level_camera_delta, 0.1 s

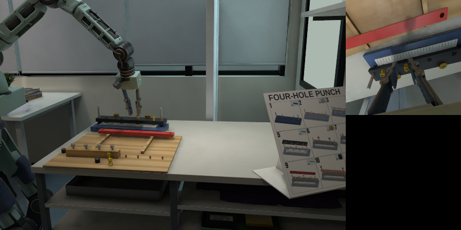R -181 329 1382, 7 95 30, -97 0 24, 28. Base. Camera 439, -1 25 97, 100 2 0

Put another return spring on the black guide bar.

R490497443494499502500 B500500500
